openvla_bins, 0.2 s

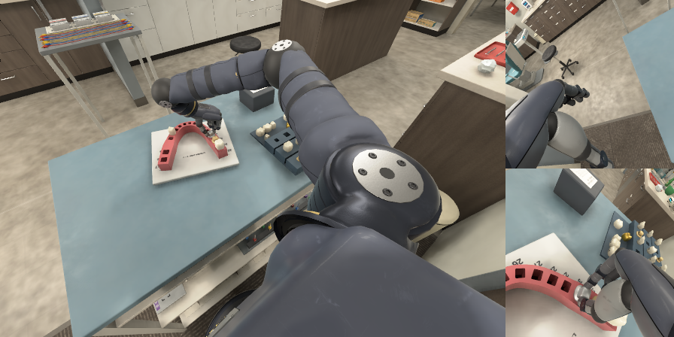R -149 -133 732, 0 62 78, 81 -46 37, 5, tips 15 31 124, 16 57 126, 6 45 63, -10 42 56, -22 42 50. L -470 163 193, 0 62 79, 78 49 -38, 96, tips 15 12 123, 21 -106 124, 4 -106 125, -13 -107 122, -28 -104 102. Base. Head -52 52. Camera 563, 0 -62 -79

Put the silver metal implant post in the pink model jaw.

128 128 128 128 128 128 0 127 119 131 126 136 131 128 128 128 128 128 128 128 128 128 128 128 128 128 128 128 255 128 128 128 128 128 128 128 128 128 128 128 128 128 128 128 128 128 128 128 128
